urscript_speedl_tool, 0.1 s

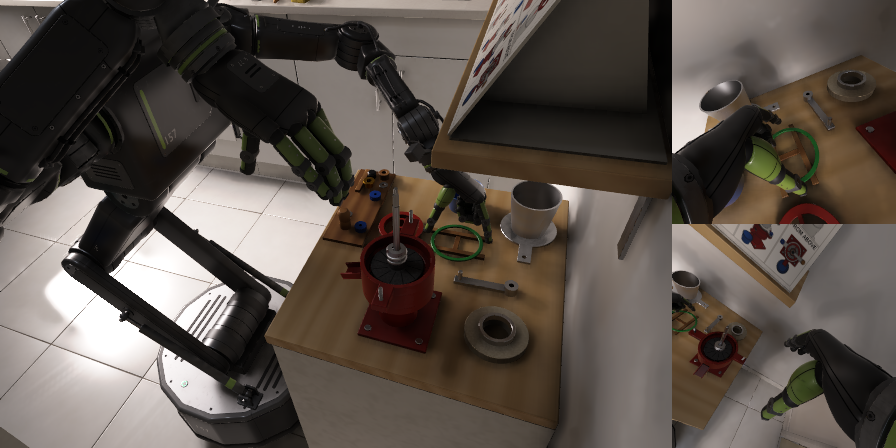R -76 293 404, 0 100 0, 93 0 -37, 96, tips 15 -12 123, 21 106 124, 4 106 125, -13 107 122, -28 104 102. L 176 651 652, -13 93 -35, -93 0 36, 71, tips 16 12 123, 15 -106 123, 6 -43 74, -10 -40 66, -21 -39 59. Base. Camera 686, -7 68 73, 99 10 0

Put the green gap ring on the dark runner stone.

speedl(in_tool([0.000, 0.000, 0.000, 0.00, 0.00, 0.00]), a=5) # right
rq_move(0) # right
set_thumb([0.000, 0.000, 0.000]) # right
set_index([0.000, 0.000, 0.000]) # right
set_middle([0.000, 0.000, 0.000]) # right
set_ring([0.000, 0.000, 0.000]) # right
set_little([0.000, 0.000, 0.000]) # right
speedl(in_tool([-0.020, -0.001, 0.058, 0.00, 0.00, 0.00]), a=5) # left
rq_move(66) # left
set_thumb([0.000, 0.000, 0.000]) # left
set_index([0.000, 0.000, 0.000]) # left
set_middle([0.000, 0.000, 0.000]) # left
set_ring([0.000, 0.000, 0.000]) # left
set_little([0.000, 0.000, 0.000]) # left
set_base([0.000, 0.000, 0.00])
